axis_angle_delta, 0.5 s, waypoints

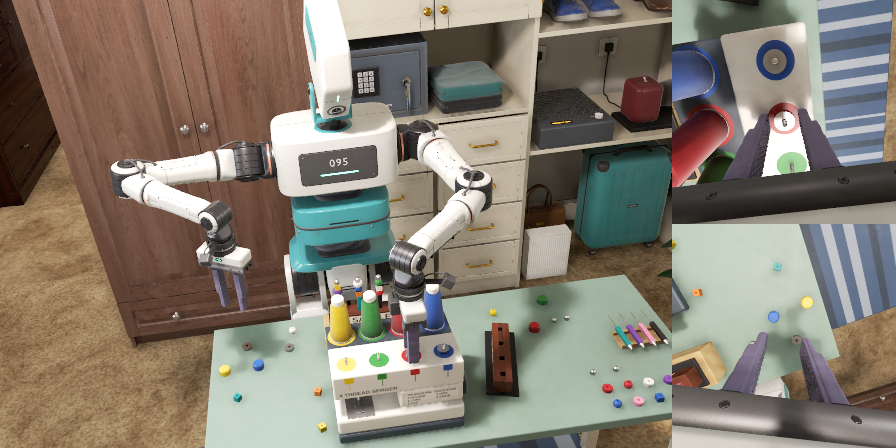R 336 -312 231, 0 0 -100, -50 -86 0, 44. L 578 94 215, 0 0 -100, 100 -1 0, 38. Base. Camera 1663 -105 1270, -84 5 -54, 11 99 -9

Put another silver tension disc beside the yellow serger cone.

right position: -2.8 6.0 -9.6
left position: -1.3 2.7 10.9; rotation: -0.96 -0.29 0.04 0.1
